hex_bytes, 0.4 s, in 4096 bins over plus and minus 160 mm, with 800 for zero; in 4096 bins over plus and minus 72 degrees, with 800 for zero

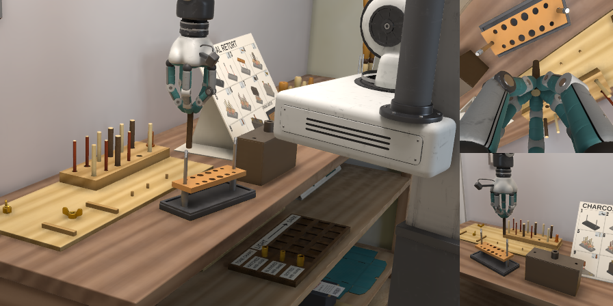R -62 378 1575, -1 100 1, -88 -1 48, 7, tips 0 -12 146, 11 -4 146, 7 9 146, -7 9 146, -12 -4 146. Base. Camera 580, 2 29 96, 100 -6 0

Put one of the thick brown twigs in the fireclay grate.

8DA6268968067F97F4FFF800800800800800800800800800800800800800800800800800800
